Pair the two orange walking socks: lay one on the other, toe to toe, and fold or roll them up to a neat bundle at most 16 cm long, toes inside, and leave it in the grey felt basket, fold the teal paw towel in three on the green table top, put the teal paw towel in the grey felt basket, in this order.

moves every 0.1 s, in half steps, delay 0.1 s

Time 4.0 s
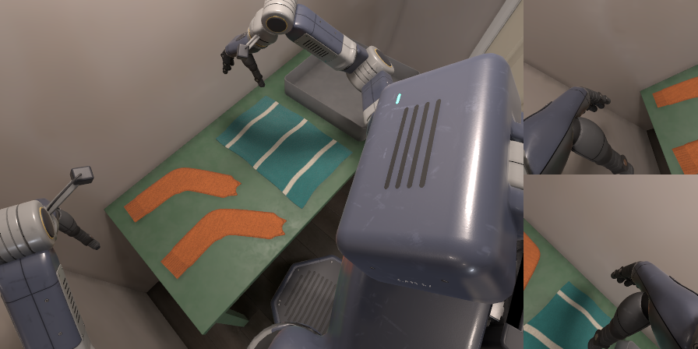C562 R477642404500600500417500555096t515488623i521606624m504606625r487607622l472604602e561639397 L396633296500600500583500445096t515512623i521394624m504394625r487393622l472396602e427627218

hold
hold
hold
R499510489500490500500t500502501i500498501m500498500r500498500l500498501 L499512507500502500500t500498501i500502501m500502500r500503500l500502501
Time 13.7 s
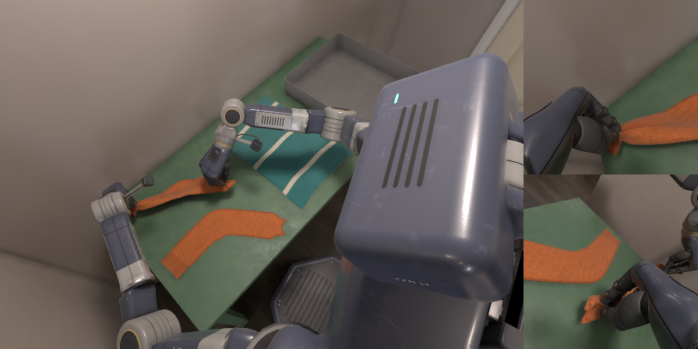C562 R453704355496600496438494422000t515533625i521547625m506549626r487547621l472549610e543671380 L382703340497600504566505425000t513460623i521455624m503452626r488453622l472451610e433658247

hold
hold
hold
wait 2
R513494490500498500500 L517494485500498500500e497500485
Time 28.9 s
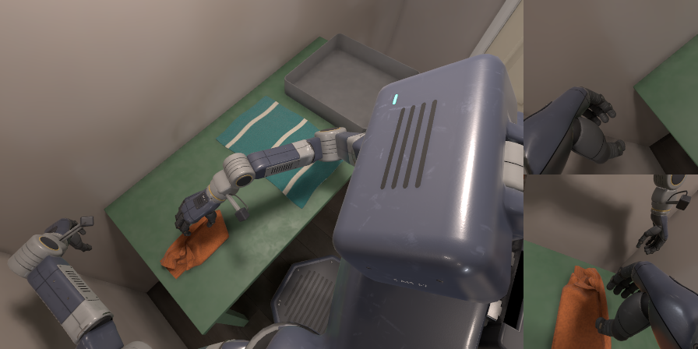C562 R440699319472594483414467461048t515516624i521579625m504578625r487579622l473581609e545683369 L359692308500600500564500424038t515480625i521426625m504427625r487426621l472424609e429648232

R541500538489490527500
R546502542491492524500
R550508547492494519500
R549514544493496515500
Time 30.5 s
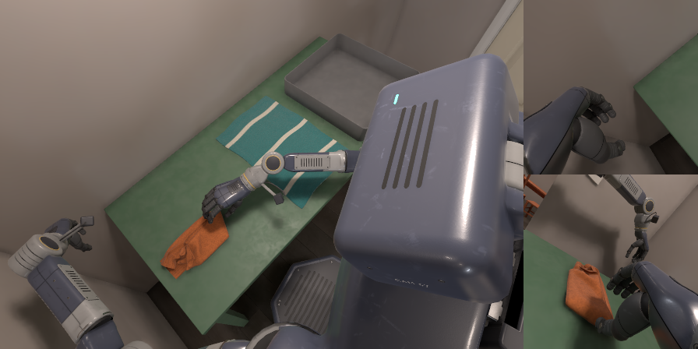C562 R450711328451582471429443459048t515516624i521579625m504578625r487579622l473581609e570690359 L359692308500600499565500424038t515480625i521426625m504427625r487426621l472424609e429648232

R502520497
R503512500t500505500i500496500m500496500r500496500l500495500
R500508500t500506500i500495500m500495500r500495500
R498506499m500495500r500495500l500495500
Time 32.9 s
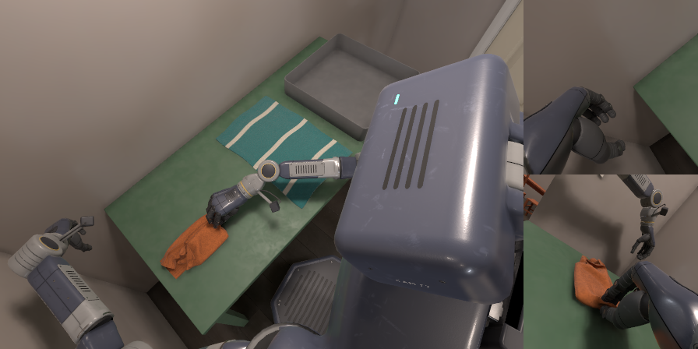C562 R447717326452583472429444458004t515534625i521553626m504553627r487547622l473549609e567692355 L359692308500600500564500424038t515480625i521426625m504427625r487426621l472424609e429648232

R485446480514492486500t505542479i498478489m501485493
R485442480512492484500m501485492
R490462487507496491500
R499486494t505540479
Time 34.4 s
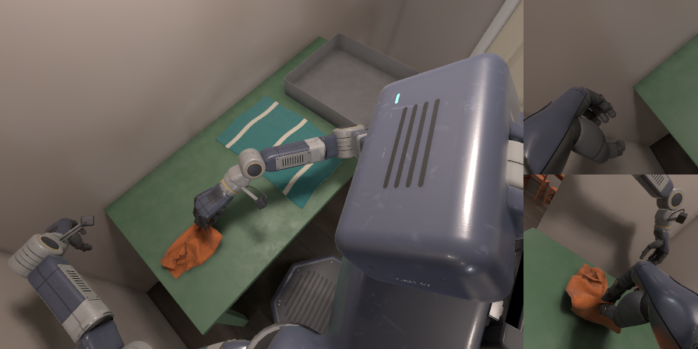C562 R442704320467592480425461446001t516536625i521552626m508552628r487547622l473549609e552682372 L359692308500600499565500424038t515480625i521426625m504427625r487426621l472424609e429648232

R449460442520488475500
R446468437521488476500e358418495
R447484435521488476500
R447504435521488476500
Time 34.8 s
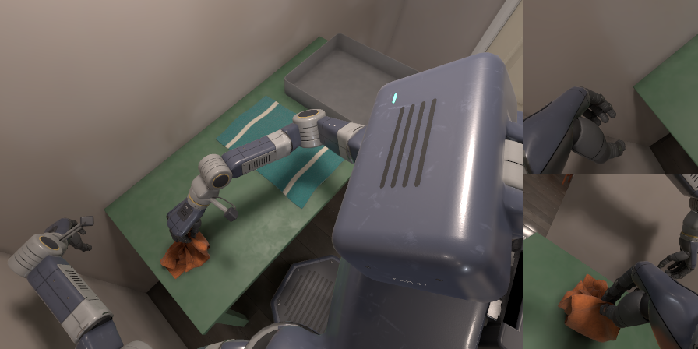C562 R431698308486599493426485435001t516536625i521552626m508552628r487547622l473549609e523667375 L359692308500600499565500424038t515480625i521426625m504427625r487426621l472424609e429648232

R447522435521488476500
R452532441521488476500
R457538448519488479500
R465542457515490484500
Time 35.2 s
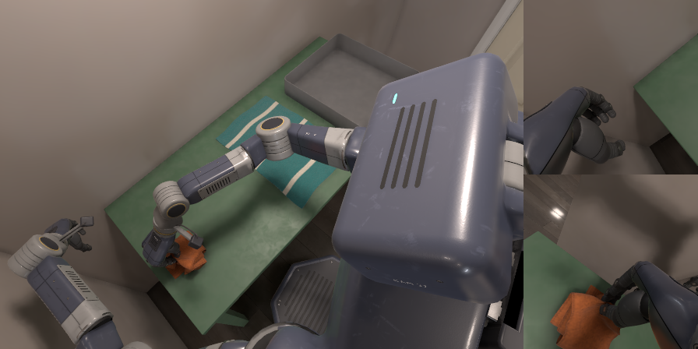C562 R420704295505600508432510428001t517536625i521552626m508552627r487547622l473549609e499654359 L359692308500600499565500424038t515480625i521426625m504427625r487426621l472424609e429648232

R475544467512494489500
R485538478506496492500
R490530484505496494500i498478489
R493512492t502528487i499487494m497493496r499506500l498506501
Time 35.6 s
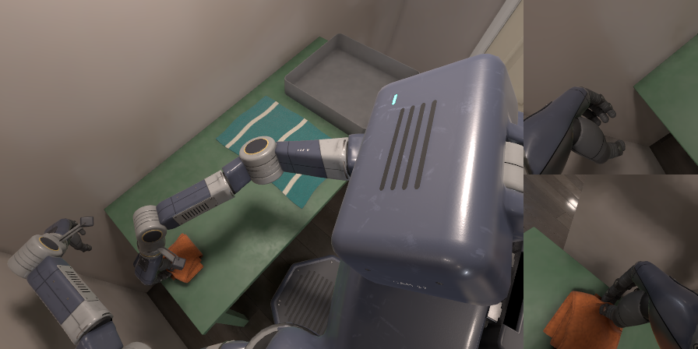C562 R415713289514598516437521426001t517536625i521552626m508552627r487547622l473549609e490651341 L359692308500600500565500424038t515480625i521426625m504427625r487426621l472424609e429648232

R497498495t499505497i500507500m497507498r499516501l498513501
R500492497t498488499i500518499m498520500r500522500l500521500
R501492496t499483500i500518499m499517498r500518500l500516500
R500492497t499482501i500515499m499513499r501511499l501508499
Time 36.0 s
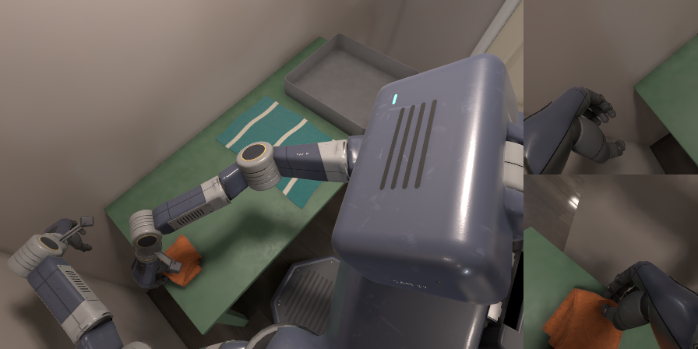C562 R413713287515597517437523425016t515533624i521563625m505565627r487565622l471565610e489650336 L359692308500600500564500424038t515480625i521426625m504427625r487426621l472424609e429648232

R500492497t500493500i500506500m499504498l501506499
Rt500499500i500501500m500501500
hold
Ri500499500
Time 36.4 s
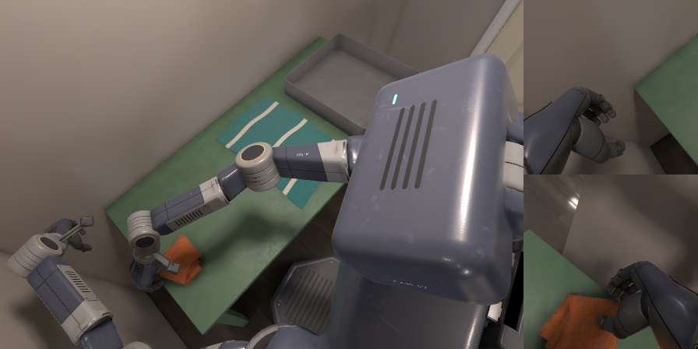C562 R413712287514597517437523425035t515522624i521572625m504572625r487572622l473574609e488649335 L359692308500600500565500424038t515480625i521426625m504427625r487426621l472424609e429648232

hold
R504498501
R504488501495500506500
R505476504488500511500e509504540
R506464505482502516500
R509456507477502520500t500496500i500504500m500505500r500505500l500505500
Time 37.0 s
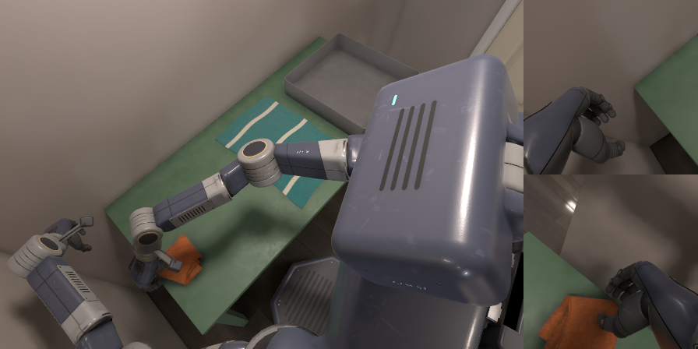C562 R413710287510599513437517425035t515522624i521572625m504572625r487572622l473574609e489650340 L359692308500600500565500424038t515480625i521426625m504427625r487426621l472424609e429648232

R518458516473500522500t500487500i500513500m500513500r500513500l501510500
R522466527473500522500t500488500i500512500
R524476531474502523500
R527486534474502523500l500503500
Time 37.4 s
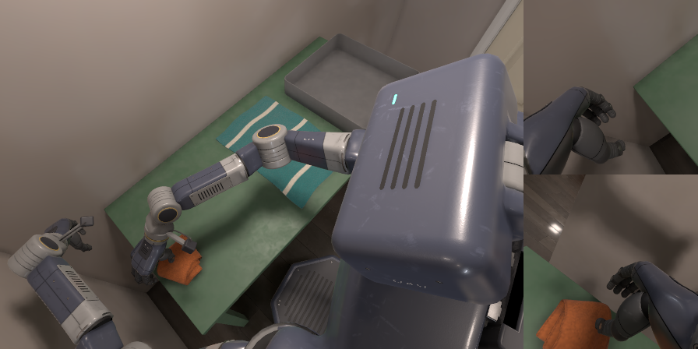C562 R415701291492599492435489425057t515511624i521583625m504583626r487584622l473583609e502660359 L359692308500600500564500424038t515480625i521426625m504427625r487426621l472424609e429648232

R530492536471500523500l499503500
R533496542471500523500e579562529
R534500545473500522500
R532500543474500523500l500501500
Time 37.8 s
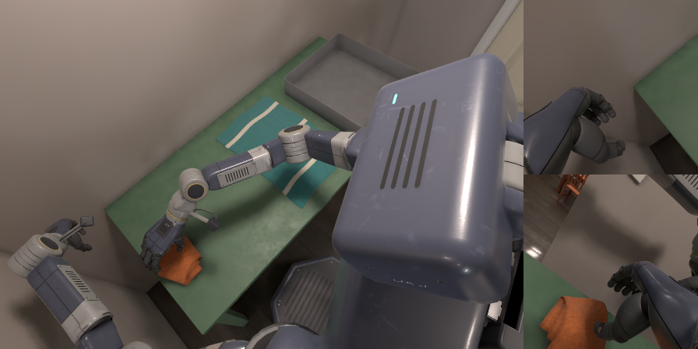C562 R420699297477594475438465429060t515509624i521584625m504585625r487585622l473586609e515670365 L359692308500600500564500424038t515480625i521426625m504427625r487426621l472424609e429648232

R530502539475502521500
R530502539477502520500
R534504545483500515500
R534508547490500510500
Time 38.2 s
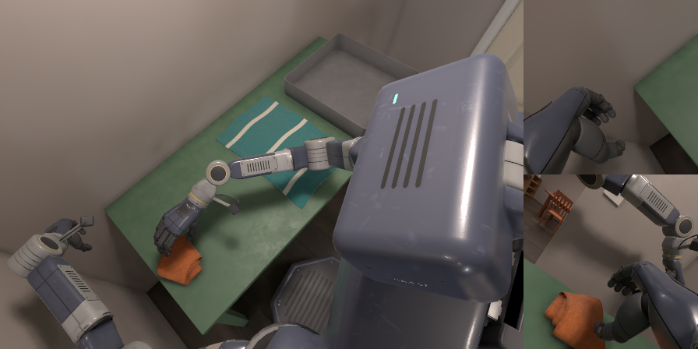C562 R426699306461582458445443439060t515509624i521584625m504585625r487585622l472587609e532684362 L359692308500600500564500424038t515480625i521426625m504427625r487426621l472424609e429648232

R529508541492500507500
R523506529495498503500e521508499
R513504516e509500505
R506502505500500500500e500498503
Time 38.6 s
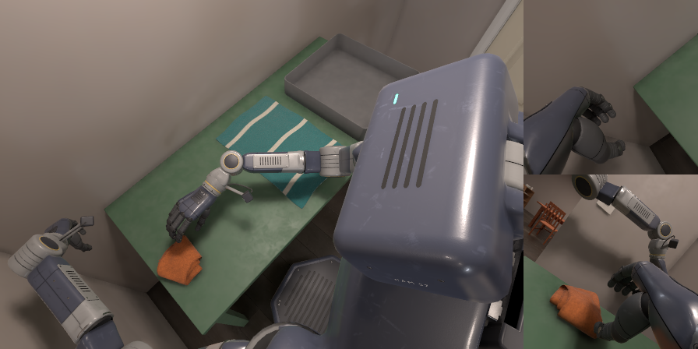C562 R432700314457577453449436443060t515509624i521584625m504585625r487585622l472587609e541688359 L359692308500600500564500424038t515480625i521426625m504427625r487426621l472424609e429648232

hold
hold
R497512485
R494526469
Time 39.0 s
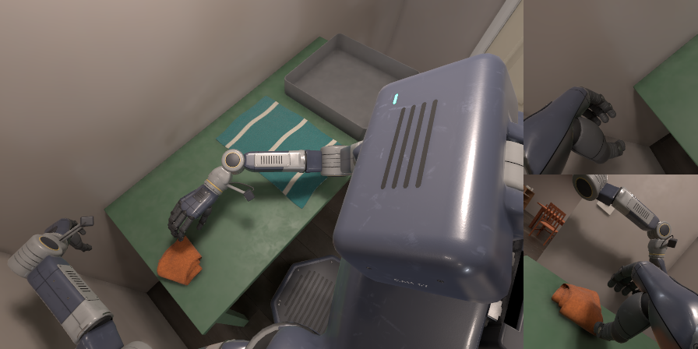C562 R432701315457577453449436443060t515509624i521584625m504585625r487585622l472587609e542688360 L359692308500600499564500424038t515480625i521426625m504427625r487426621l472424609e429648232

R495538465498500499500
R495542468
R497538478
R499530489
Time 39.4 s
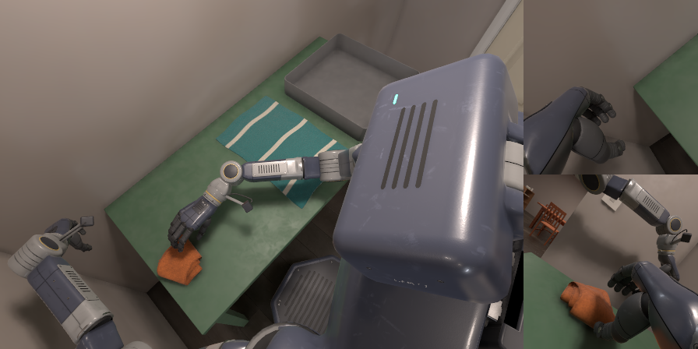C562 R430708308457577452448436443060t515509624i521584625m504585625r487585622l472587609e540690356 L359692308500600499564500424038t515480625i521426625m504427625r487426621l472424609e429648232

R502520497
R503510500t500505500i500495500m500496500r500496500l500495500
R501506498m500495500r500495500l500494500
R498506496t500505500i500495500m500495500r500495500l500495500
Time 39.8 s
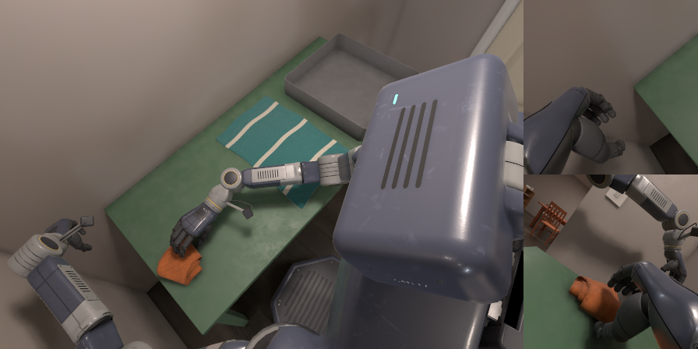C562 R430713306457577452448436443056t515511624i521582625m504583625r487583622l473584609e540691354 L359692308500600499564500424038t515480625i521426625m504427625r487426621l472424609e429648232

R498504496t500504500i500495500m500495500r500495500l500495500
R498502496t500504500i500495500m500495500r500495500l500495500
R498504496t500504500i500495500m500495500r500495500l500495500
R498504496t500504500i500496500m500495500r500495500l500495500
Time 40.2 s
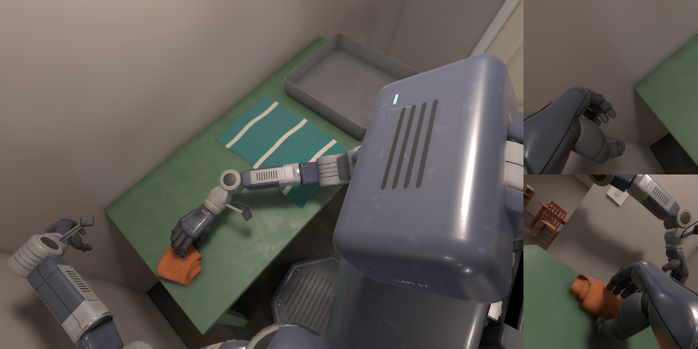C562 R429715305457577452448436443045t515516624i521576625m504577625r488577622l473578609e539691353 L359692308500600500564500424038t515480625i521426625m504427625r487426621l472424609e429648232

R500502497t500503500i500496500m500495500r500495500l500495500
R499502494t500503500i500496500m500495500r500495500l500495500
R499504494t500503500i500496500m500495500r500495500l500495500
R498504496t500503500i500496500m500495500r500495500l500495500
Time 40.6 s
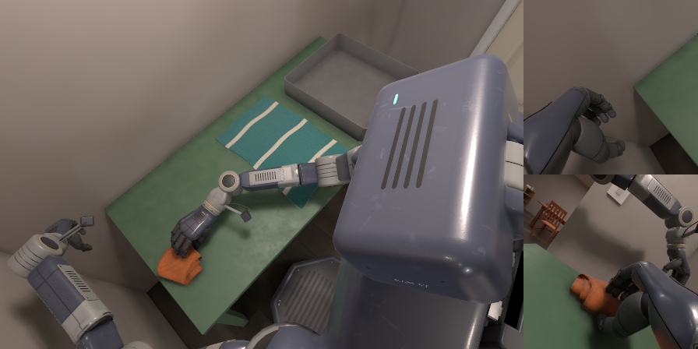C562 R428715305457577452448436443035t515521624i521571625m504571626r488571622l472572609e538691353 L359692308500600499564500424038t515480625i521426625m504427625r487426621l472424609e429648232

R498504496t500503500i500496500m500495500r500495500l500495500
R498504496t499503500i500496500m500494499r500495500l500495500
R499504494t499503500i500496500m500494499r500495500l500495500
R499504494t499502501i500496500m500495500r500495500l500495500
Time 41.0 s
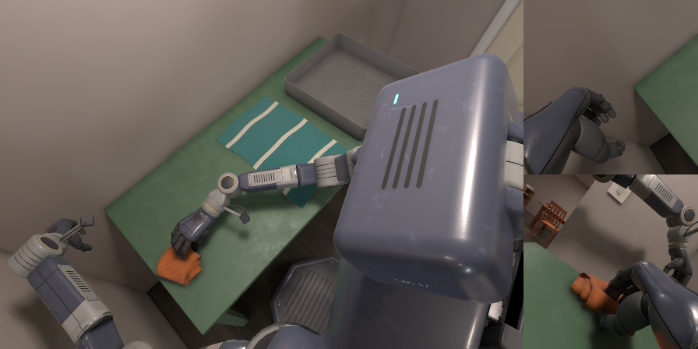C562 R427716304457577452448436443024t516526624i521566625m504565625r488565622l472566609e537691353 L359692308500600499564500424038t515480625i521426625m504427625r487426621l472424609e429648232

R498504496t500502500i500496500m500495500r500495500l500495500
R498504496t500503500i500495500m500495500r500495500l500495500
Rt500503500i500495500m500494499r500495500l500495500
Ri500495500m500494500r500495500l500495500
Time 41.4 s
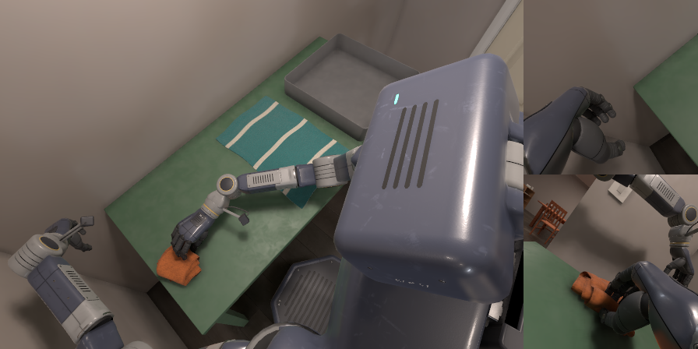C562 R427717303457577452448436443016t515531624i521562625m504560626r488559622l472560609e536690352 L359692308500600499564500424038t515480625i521426625m504427625r487426621l472424609e429648232

R501502498t500503501i500494500m500494500r500494500l500495500
Rt500504500i500493499m500493499r500494500l501495500
Rt500505500i500492499m500492498r500494500l501495500
R503500500t500501499i500492499m500497498r500494499l500495500
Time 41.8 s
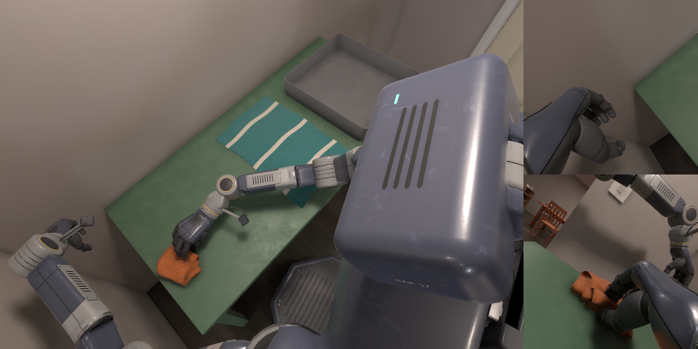C562 R427717303457576452449436443011t515532625i521558626m504557627r487552622l472553609e536690352 L359692308500600500564500424038t515480625i521426625m504427625r487426621l472424609e429648232

R504482501t500504499i500496499m500496498r500497499l500498500e497494513
R506458505t501519494i499489495m501492496r500498499l500499500
R509430515t503533487i499483492m501489495
R514414521t505540481i498479490m501487494
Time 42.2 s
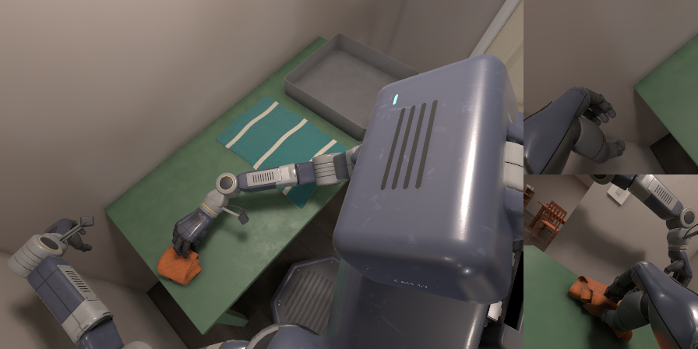C562 R427713303457577452448436443008t515532625i521555626m504554626r487548621l472550609e536690354 L359692308500600500565500424038t515480625i521426625m504427625r487426621l472424609e429648232

R516418525501512498500
R514430527502524497500e524492527
R513436528501532496500t504538481i496478490
R514436531501536496500m501486493
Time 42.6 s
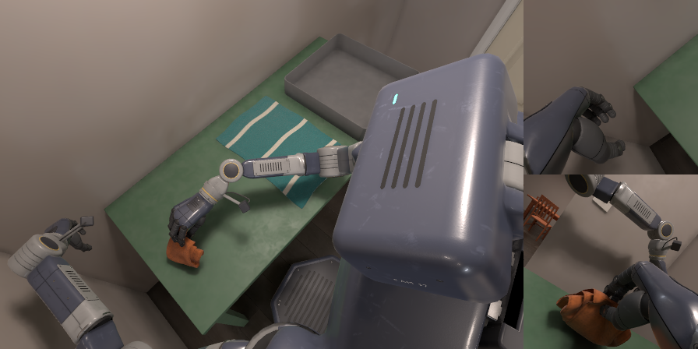C562 R429696309454578457443437447005t516535624i524555626m504554627r487548622l472549609e540688360 L359692308500600500565500424038t515480625i521426625m504427625r487426621l472424609e429648232

R514434534504536495500m501485493
R513430536504536495500t505538480i499476489
R511430537501536496500
R511436537501534496500i499477489
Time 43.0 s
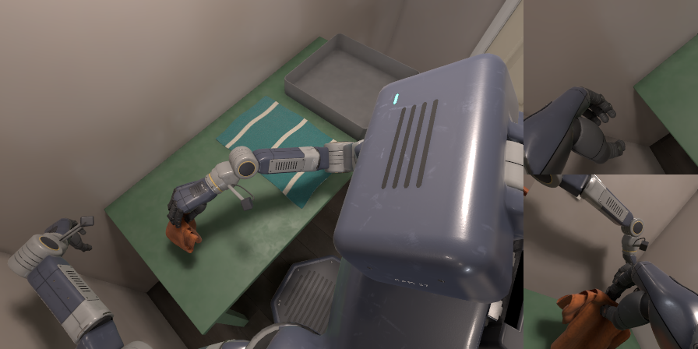C562 R432680318446580474427440466005t516535624i520555626m509555627r487548622l472549609e544688361 L359692308500600499564500424038t515480625i521426625m504427625r487426621l472424609e429648232

R511444532502530497500
R509454525502524497500
R504474514501514498500
hold
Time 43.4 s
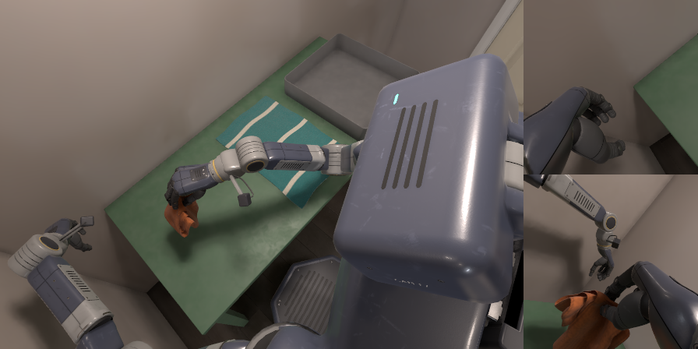C562 R433669324444582486421443480005t516535624i522555626m510555627r487548622l472549609e541688360 L359692308500600499564500424038t515480625i521426625m504427625r487426621l472424609e429648232

hold
hold
hold
hold
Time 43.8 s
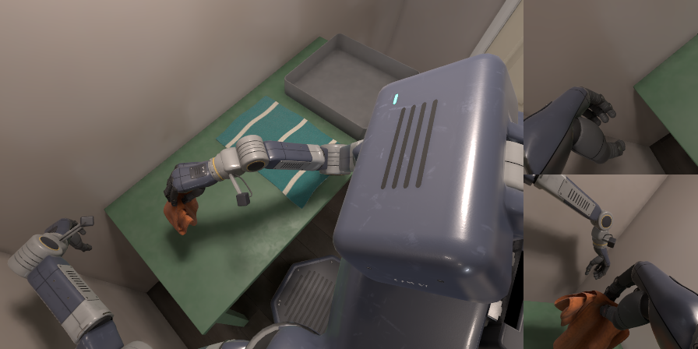C562 R433669325444582487420443482005t516535624i522555626m509555627r487548622l472549609e541688360 L359692308500600499564500424038t515480625i521426625m504427625r487426621l472424609e429648232

hold
hold
hold
hold
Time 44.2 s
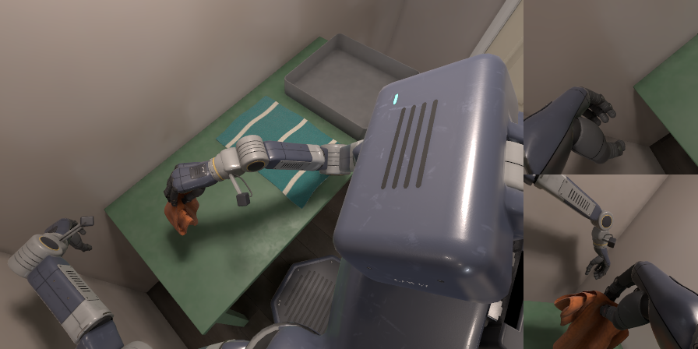C562 R433669325444582487420443481005t516535624i522555626m509555627r487549622l472549609e541688360 L359692308500600499564500424038t515480625i521426625m504427625r487426621l472424609e429648232

hold
hold
hold
hold
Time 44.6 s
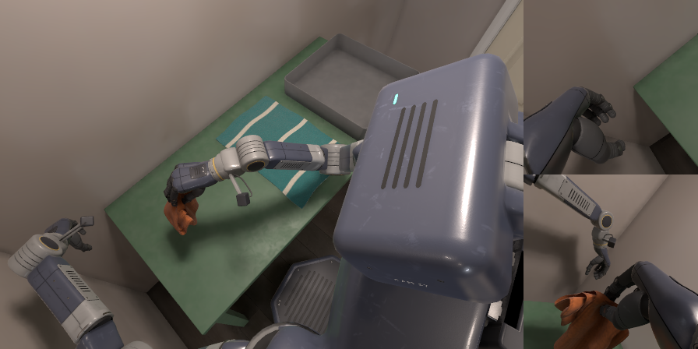C562 R433669325444582487420443481005t516535624i522555626m509555627r487549622l472549609e541688360 L359692308500600499564500424038t515480625i521426625m504427625r487426621l472424609e429648232

hold
hold
hold
hold
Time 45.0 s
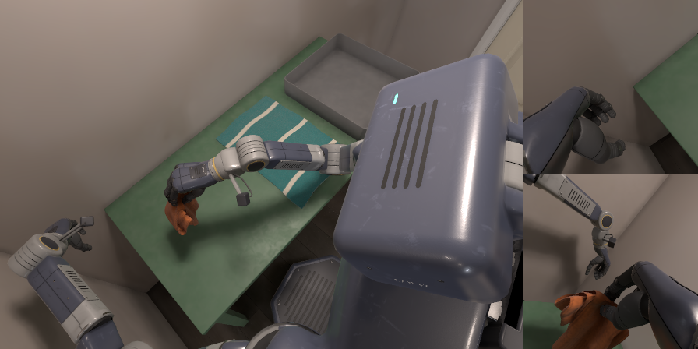C562 R433669325444582487420443481005t516535624i522555626m509555628r487549622l472549609e541688360 L359692308500600499564500424038t515480625i521426625m504427625r487426621l472424609e429648232

hold
hold
hold
hold
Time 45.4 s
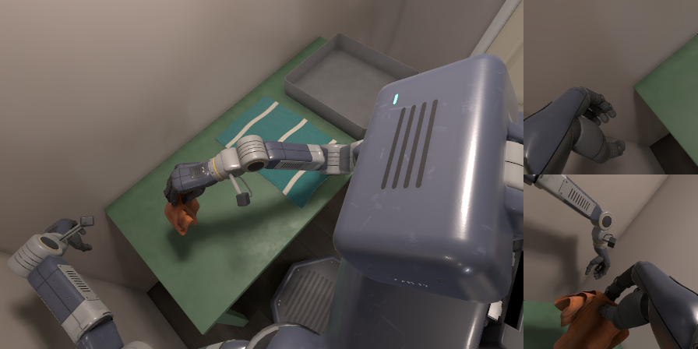C562 R433669325444582487420443481005t516535624i522555626m509555628r487549622l472549609e541688360 L359692308500600499564500424038t515480625i521426625m504427625r487426621l472424609e429648232

hold
hold
hold
hold
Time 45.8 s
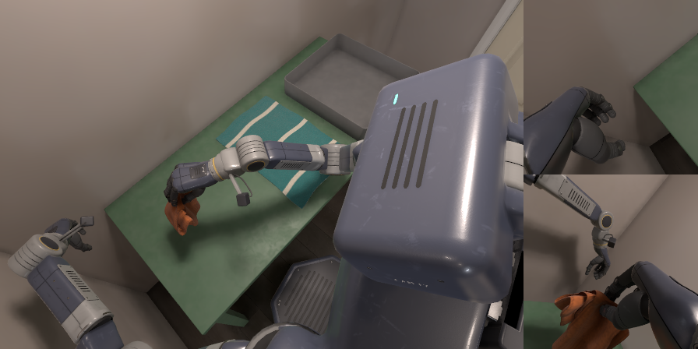C562 R433669325444582487420443481005t516535624i522555626m509555628r487548622l472549609e541688360 L359692308500600499564500424038t515480625i521426625m504427625r487426621l472424609e429648232

hold
hold
hold
hold
